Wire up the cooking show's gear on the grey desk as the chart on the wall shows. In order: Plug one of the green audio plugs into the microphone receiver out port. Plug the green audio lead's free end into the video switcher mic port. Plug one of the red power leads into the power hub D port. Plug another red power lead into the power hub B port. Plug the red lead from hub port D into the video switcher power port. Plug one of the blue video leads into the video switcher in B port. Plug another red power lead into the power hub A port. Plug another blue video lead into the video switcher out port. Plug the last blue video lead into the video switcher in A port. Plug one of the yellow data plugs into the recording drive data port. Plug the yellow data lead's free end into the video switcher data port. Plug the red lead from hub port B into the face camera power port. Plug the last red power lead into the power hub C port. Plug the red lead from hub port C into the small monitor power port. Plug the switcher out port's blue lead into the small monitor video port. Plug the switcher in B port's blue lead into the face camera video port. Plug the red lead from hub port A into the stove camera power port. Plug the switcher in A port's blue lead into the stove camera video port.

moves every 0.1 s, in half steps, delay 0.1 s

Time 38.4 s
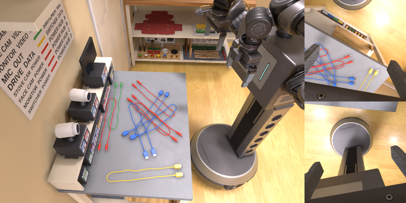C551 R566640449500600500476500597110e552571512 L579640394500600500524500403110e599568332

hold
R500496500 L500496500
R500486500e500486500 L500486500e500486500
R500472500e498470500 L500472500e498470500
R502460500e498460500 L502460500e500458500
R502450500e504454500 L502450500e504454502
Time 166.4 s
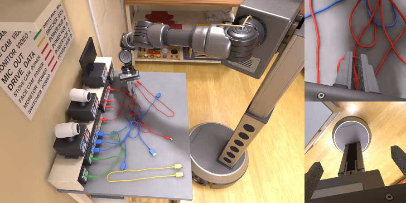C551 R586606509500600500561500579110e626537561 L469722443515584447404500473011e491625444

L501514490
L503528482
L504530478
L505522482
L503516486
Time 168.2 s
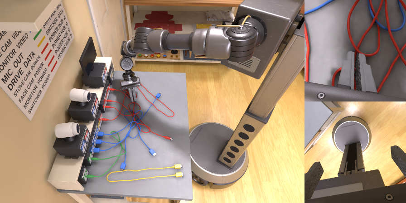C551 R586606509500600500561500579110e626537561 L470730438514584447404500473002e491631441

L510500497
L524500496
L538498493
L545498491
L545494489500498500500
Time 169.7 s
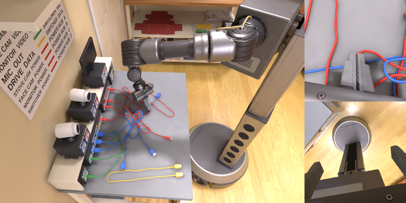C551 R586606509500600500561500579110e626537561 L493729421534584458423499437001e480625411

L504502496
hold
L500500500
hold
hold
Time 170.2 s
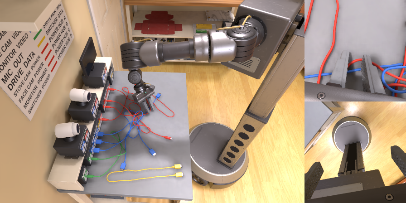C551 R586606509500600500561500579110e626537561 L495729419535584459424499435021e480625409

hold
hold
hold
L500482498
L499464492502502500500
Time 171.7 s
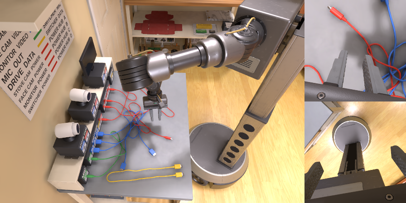C551 R586606510500600500561500579110e626537561 L501712391502596474400500493026e486609363

L521496432524554496500e620520337
L519496430524554494500
L519498432523554492500
L519500436523554490500
L519502436523554488500e617500431
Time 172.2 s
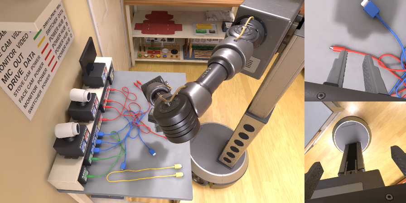C551 R586606509500600500561500579110e626537561 L507711373499600496409501542026e517611324

L519502434521554484500e593506453
L521504434519554483500
L521508432517554481500
L521510428514552479500
L521510428512552479500
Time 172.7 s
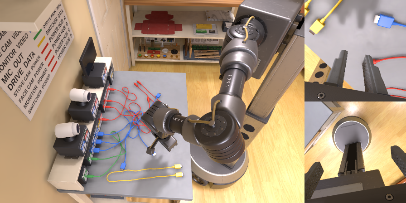C551 R587606509500600500561500579110e626537561 L512712355517598512441500581026e538611312

L523514428510552479500
L527518426506550477500e461502517
L523522432503542482500e459502519
L518526445503532486500e457500521
L513524463501520490500e463498521
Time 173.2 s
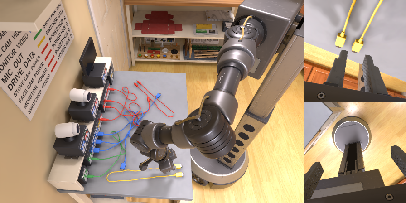C551 R586606509500600500561500579110e626537561 L519717335540591508482500598026e531609315

L509522481500512496500e473500514
L506512494
hold
hold
hold
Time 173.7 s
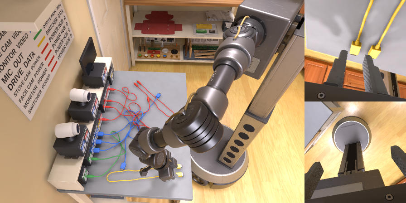C551 R586606509500600500561500579110e626537561 L521721330545589504493499600026e525609318

L506516502
L514530501e477500512
L514530501
L512522501
L510518501
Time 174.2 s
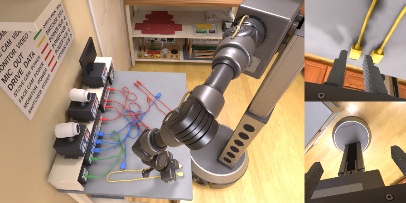C551 R586606509500600500561500579110e626537561 L523726330545589504493500600026e522610320

L510514501
L506510502
L504508502
hold
L500502500e490498505
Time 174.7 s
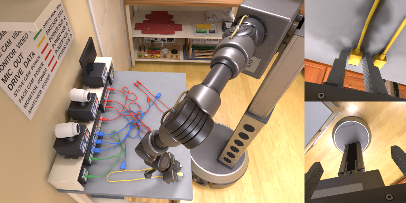C551 R587606509500600500561500579110e626537561 L525730330545589504493500600026e520611322

L500500500
L502500500500502500474
hold
hold
hold
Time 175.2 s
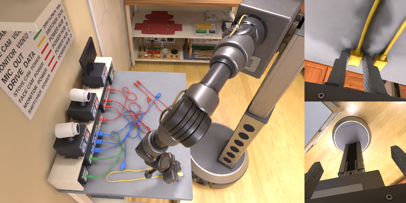C551 R586606509500600500561500579110e626536561 L525730330545589503493500600018e518610323

hold
hold
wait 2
L497484508
L491468519500496500500
L481462542498486502500
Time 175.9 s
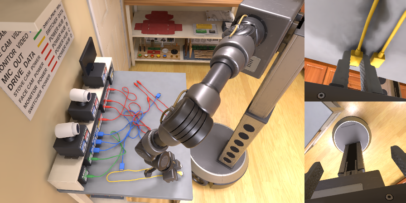C551 R586606509500600500561500579110e626536561 L524728332545589504493500600017e519610322

L473464564498476504500
L464468583498466506500
L457474595498458506500
L455480598499454508500
L455484596497452508500
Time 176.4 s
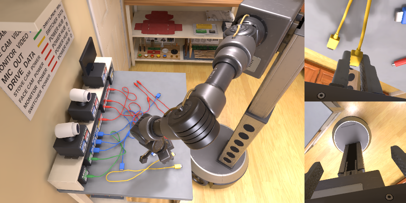C551 R586606509500600500561500579110e626536561 L515719352537592514464501593017e522608320

L459488591497450508500
L459490591497448508500
L457492591494446506500
L456494588494446504500
L458494585496446504500
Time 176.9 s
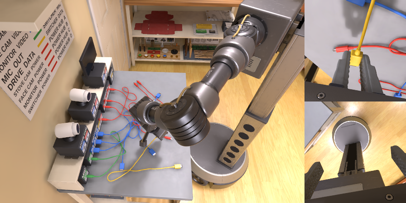C551 R587606509500600500561500579110e626536561 L504717377522595524425501566017e518609323

L458496587496444504500
L460496585496444502500
L460498583496444502500
L460498583496444502500
L460498583498442500500
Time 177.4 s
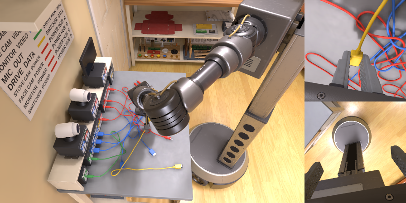C551 R586606509500600500561500579110e626536561 L492716400505596527402500519017e507612332

L458500583500442500500
L458502583502444502500
L458502583504444502500
L458500583504442502500
L458502583504444504500
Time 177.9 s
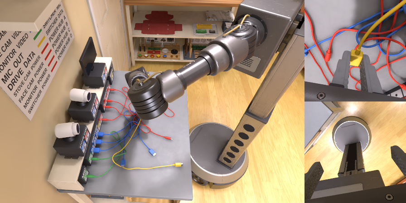C551 R586606509500600500561500579110e626536561 L481716423490596527406500466017e494618349

L456504584506446504500e460516581
L454504586506446506500e461512589
L454504586506446506500
L454504586507446508500
L452508588507446510500
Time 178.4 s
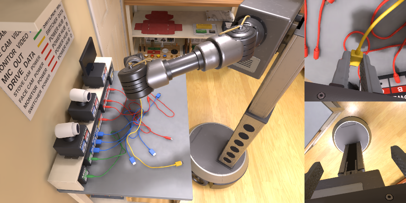C551 R586606509500600500561500579110e626537561 L469717446474594523435500424017e484622372

L448510588505450510500
L446512588505452510500e493524623
L444512588503452512500e502522630
L442514587503456512500
L443516574503464510500e520534603
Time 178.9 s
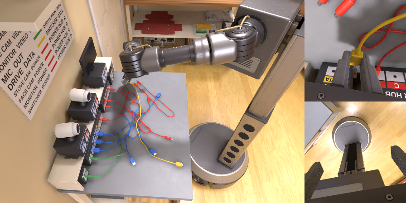C551 R586606509500600500561500579110e626537561 L454721470457590511476500403017e481629403

L450518558500474506500e526542580
L461520535500484504500e524542550
L471518516
L484510503
L494502498
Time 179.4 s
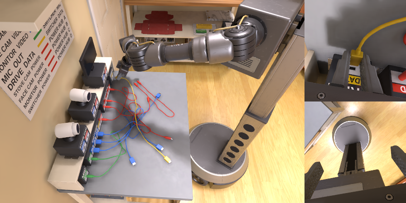C551 R586606509500600500561500579110e626537561 L443725482452588504493500400017e486638423

hold
hold
hold
hold
L494498500
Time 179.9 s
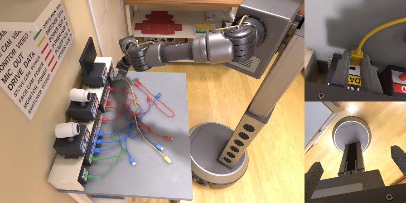C551 R586606509500600500561500579110e626537561 L443725482452588504492500400017e486638423

L488498501500498502500
L486498501
L488500501
L488500503
L486498501
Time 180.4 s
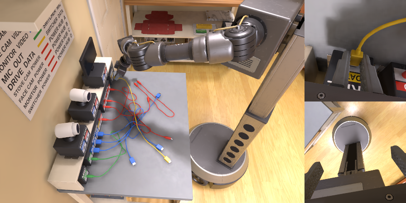C551 R586606509500600500561500579110e626537561 L440725482452588503493500400017e487638424

L484498501
L480498501
L476498502
L472498502
hold
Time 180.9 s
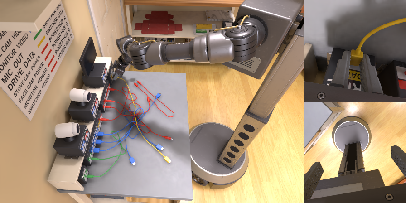C551 R587606509499600500561500579110e626537561 L438725482453588503493500400017e487638426

hold
L488500501
L494500500
L498500500
L502498500
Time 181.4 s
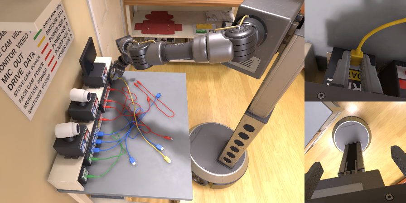C551 R587606509500600500561500579110e626537561 L438725482453588503493500400017e487638425

hold
hold
hold
L502498500500500500510
L502498500500500500508
hold
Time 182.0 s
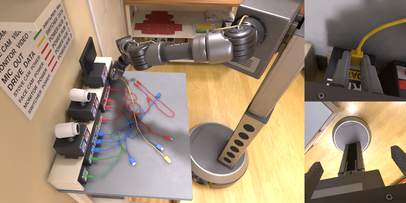C551 R586606509500600500561500579110e626537561 L438725482452588504493500400024e487638425

hold
L506494496
L515482491
L526470476500502498500
L541466453499504492500e480476441
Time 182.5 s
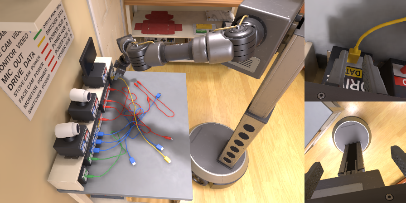C551 R586606509500600500561500579110e626537561 L441722481452588504493500400025e486637423

L551468428497508486500e478474421
L558472411497512480500e483478405
L559478401496514474500e488478395
L558484397496514472500e494476396
L558488397494516470500
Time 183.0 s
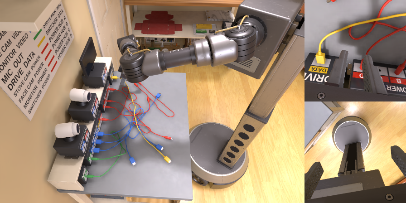C551 R586606509500600500561500579110e626537561 L455715459467594506483500401025e481631400

L558490397492518469500
L556494397492518469500e508470417
L554496398492518469500e509462427
L552496398489520467500e511466435
L552498396487520467500e512470445
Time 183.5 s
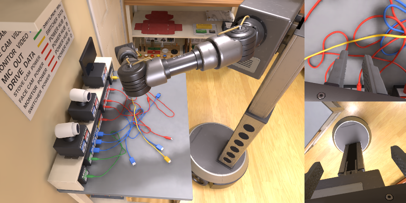C551 R586606509500600500561500579110e626537561 L468713435491600503469500405025e483624376

L552500398486520469500e509468459
L552502398486520469500e509468463
L553502400484520469500e506470475
L552502396482520469500e506474479
L552504396482520471500e505478486
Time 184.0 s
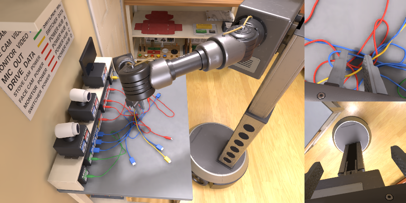C551 R586606509500600500561500579110e626537561 L484713404521597487449500414025e486615364

L552506396482518471500e505494486
L550508398482518473500e507504485
L550510396482518475500e509510483
L550512396482516479500
L550516396483514481500
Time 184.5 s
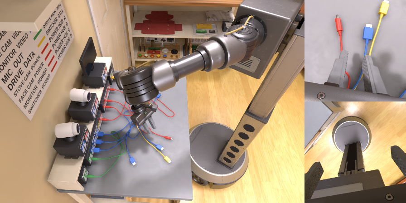C551 R586606509500600500561500579110e626537561 L496715379538587469436501423025e488614359

L545518406485514485500
L540520421487512487500
L530522442489508491500
L517522465
L509516483498502498500
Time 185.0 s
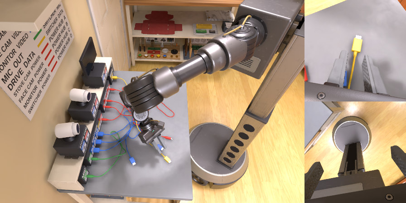C551 R586606509500600500561500579110e626537561 L508721354545576453428500431025e491619355

L504506494
hold
hold
L510514493
L515526485
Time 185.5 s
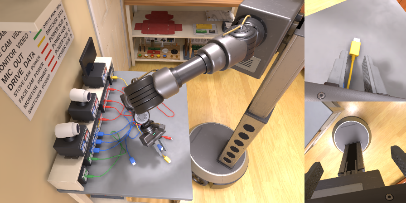C551 R586606509500600500561500579110e626537561 L509722353545576453428500431025e491620355

L515526485
L511520487
L509514491
L508512493
L506510496
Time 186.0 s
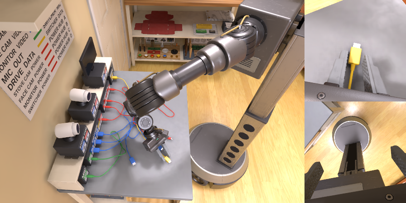C551 R586606509500600500561500579110e626537561 L512728349546575453428500431025e492623354

L504506496
L504502496
L502502498
hold
hold
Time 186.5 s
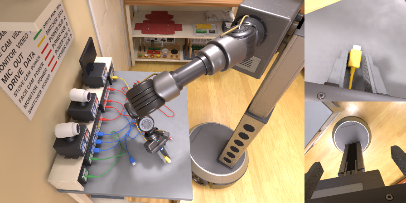C551 R586606509500600500561500579110e626537561 L513730348545575453428500431025e492624354

L500500502500500500475
hold
hold
hold
hold
hold
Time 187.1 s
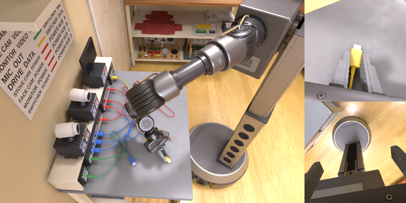C551 R586606509500600500561500579110e626537561 L513730349545575453428500431017e492624354

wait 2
L496482502
L488464507500504502500
L475454518504518504500e498470494
L462454527509534507500e494468500
L447462536513546509500e494470502
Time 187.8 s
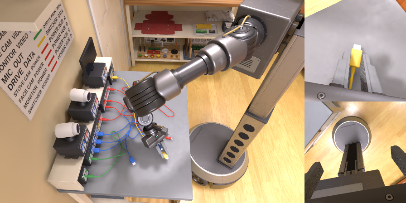C551 R586606509500600500561500579110e626537561 L509722351539578451422500438017e492620353

L439472541517554509500e494476504
L437480543519560507500
L439486541516562505500
L441490539514560505500
L441494539514562503500
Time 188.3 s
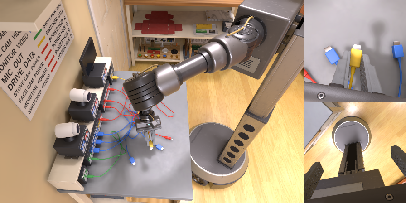C551 R586606509500600500561500579110e626537561 L493716362507587452401501487017e491614353

L441496537512564499500
L443498536508564499500
L443500536504564500500e496492506
L442502534500564500500
L441502537498566502500
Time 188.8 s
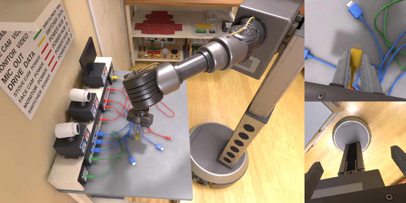C551 R586606509500600500561500579110e626537561 L477715372481591462411500545017e491612353

L443504536494566506500e503512492
L440506535493564511500e511524485
L440508533493562513500
L440510533493562515500
L438514535493562519500
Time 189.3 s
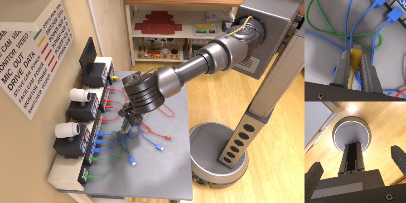C551 R586606509500600500561500579110e626537561 L460717382455586476452500588017e492615352

L434518535496560520500e529518460
L432518531498556522500
L434518527500550520500
L441518520501540518500e511522489
L455518515503524512500
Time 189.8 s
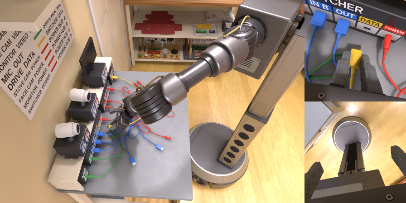C551 R586606509500600500561500579110e626537561 L442722390435576500501501600017e496619346

L467516509
L484510505
L496504502500500500500
hold
hold
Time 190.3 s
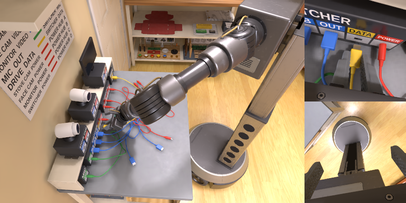C551 R586606509500600500561500579110e626537561 L436725392432573505508500600017e496623347

L494498500
L486498501500502500500
L484500501
L488500503
L488498501
